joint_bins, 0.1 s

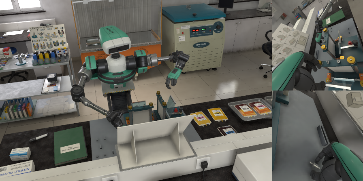R joints 84 26 -92 72 85 -42 -8, 607 -15 27, 0 0 -100, 61 79 0, 14, tips 15 26 124, 15 67 126, 6 43 74, -10 40 66, -21 39 60. L joints 121 86 -89 103 121 -84 -37, 428 342 314, 0 0 -100, -50 86 0, 34, tips 15 -22 124, 24 -72 125, 6 -71 125, -10 -40 66, -21 -39 59. Torso joints 239. Base. Camera 1816 -171 1187, -84 15 -52, 21 98 -4

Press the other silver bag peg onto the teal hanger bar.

128 128 128 128 128 128 127 19 128 130 128 128 127 128 128 128 128 128 128 128 128 128 128 128 128 128 128 128 128 128 92 128 128 128 128 128 128 128 128 128 128 128 128 128 128 128 128 128 128 128
